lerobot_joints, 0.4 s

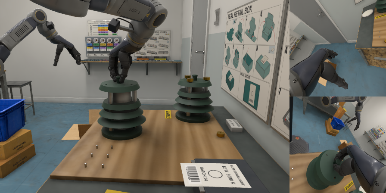R joints 64 67 -92 84 109 -75 -82, 438 -210 203, 2 10 -99, -9 99 10, 10, tips 16 36 123, 23 61 125, 6 61 124, -10 42 56, -22 42 51. L joints 17 9 1 119 11 -92 -15, 435 273 219, 0 0 -100, -100 0 0, 96, tips 15 12 123, 21 -106 124, 4 -106 125, -13 -107 122, -28 -104 102. Torso joints 688. Base. Camera 67 -813 321, 60 76 -25, 79 -62 0
{"right_j1.pos": 63.6, "right_j2.pos": 67.1, "right_j3.pos": -91.6, "right_j4.pos": 83.8, "right_j5.pos": 109.2, "right_j6.pos": -75.1, "right_j7.pos": -81.9, "right_grip.pos": 10, "right_thumb_x.pos": 16.3, "right_thumb_y.pos": 36.2, "right_thumb_z.pos": 122.5, "right_index_x.pos": 23.0, "right_index_y.pos": 61.0, "right_index_z.pos": 124.8, "right_middle_x.pos": 5.9, "right_middle_y.pos": 60.7, "right_middle_z.pos": 124.1, "right_ring_x.pos": -10.3, "right_ring_y.pos": 42.1, "right_ring_z.pos": 55.9, "right_little_x.pos": -22.0, "right_little_y.pos": 42.0, "right_little_z.pos": 50.9, "left_j1.pos": 17.2, "left_j2.pos": 8.7, "left_j3.pos": 1.0, "left_j4.pos": 118.6, "left_j5.pos": 10.7, "left_j6.pos": -91.7, "left_j7.pos": -14.5, "left_grip.pos": 100, "left_thumb_x.pos": 15.0, "left_thumb_y.pos": 12.0, "left_thumb_z.pos": 123.1, "left_index_x.pos": 21.1, "left_index_y.pos": -105.7, "left_index_z.pos": 124.2, "left_middle_x.pos": 4.0, "left_middle_y.pos": -106.2, "left_middle_z.pos": 125.3, "left_ring_x.pos": -12.6, "left_ring_y.pos": -106.9, "left_ring_z.pos": 121.5, "left_little_x.pos": -28.2, "left_little_y.pos": -104.4, "left_little_z.pos": 102.2, "t1.pos": 688.2, "forward.pos": 0.0, "left.pos": 0.0, "turn_left.pos": 0.0}

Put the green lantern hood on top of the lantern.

{"right_j1.pos": 58.9, "right_j2.pos": 68.7, "right_j3.pos": -91.1, "right_j4.pos": 79.3, "right_j5.pos": 111.0, "right_j6.pos": -79.4, "right_j7.pos": -87.4, "right_grip.pos": 0, "right_thumb_x.pos": 16.1, "right_thumb_y.pos": 46.9, "right_thumb_z.pos": 118.7, "right_index_x.pos": 22.4, "right_index_y.pos": 54.6, "right_index_z.pos": 122.0, "right_middle_x.pos": 6.0, "right_middle_y.pos": 54.7, "right_middle_z.pos": 121.3, "right_ring_x.pos": -10.2, "right_ring_y.pos": 43.6, "right_ring_z.pos": 55.4, "right_little_x.pos": -21.6, "right_little_y.pos": 42.1, "right_little_z.pos": 50.7, "left_j1.pos": 17.2, "left_j2.pos": 8.7, "left_j3.pos": 1.0, "left_j4.pos": 118.6, "left_j5.pos": 10.7, "left_j6.pos": -91.7, "left_j7.pos": -14.5, "left_grip.pos": 100, "left_thumb_x.pos": 15.0, "left_thumb_y.pos": 12.0, "left_thumb_z.pos": 123.1, "left_index_x.pos": 21.1, "left_index_y.pos": -105.7, "left_index_z.pos": 124.2, "left_middle_x.pos": 4.0, "left_middle_y.pos": -106.2, "left_middle_z.pos": 125.3, "left_ring_x.pos": -12.6, "left_ring_y.pos": -106.9, "left_ring_z.pos": 121.5, "left_little_x.pos": -28.2, "left_little_y.pos": -104.4, "left_little_z.pos": 102.2, "t1.pos": 688.3, "forward.pos": 0.1, "left.pos": 0.0, "turn_left.pos": 0.0}
